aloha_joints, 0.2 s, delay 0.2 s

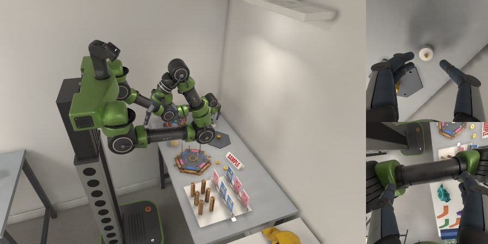R joints -2 76 130 -2 113 1, 268 -209 1417, 0 0 -100, 100 0 0, 126, tips 0 -75 146, 12 74 147, -12 74 147. L joints 10 43 56 -15 -62 -157, 765 364 917, 1 0 -100, 87 50 1, 51, tips 0 35 145, 12 -33 146, -12 -33 146. Torso joints 627. Base. Camera 151 -1021 2020, 20 77 -60, 97 -24 1
[0.171, 0.754, 0.985, -0.256, -1.077, -2.743, 0.40, 0.000, 0.035, 0.145, 0.012, -0.033, 0.146, -0.012, -0.033, 0.146, -0.043, 1.334, 2.272, -0.030, 1.980, 0.021, 1.00, 0.000, -0.075, 0.146, 0.012, 0.074, 0.147, -0.012, 0.074, 0.147, 0.627, 0.000, 0.000, 0.000]

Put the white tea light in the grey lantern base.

[0.172, 0.749, 0.943, -0.256, -1.031, -2.741, 0.41, 0.000, 0.036, 0.145, 0.012, -0.034, 0.147, -0.012, -0.034, 0.147, -0.043, 1.334, 2.272, -0.030, 1.980, 0.021, 1.00, 0.000, -0.075, 0.146, 0.012, 0.074, 0.147, -0.012, 0.074, 0.147, 0.627, 0.000, 0.000, 0.000]
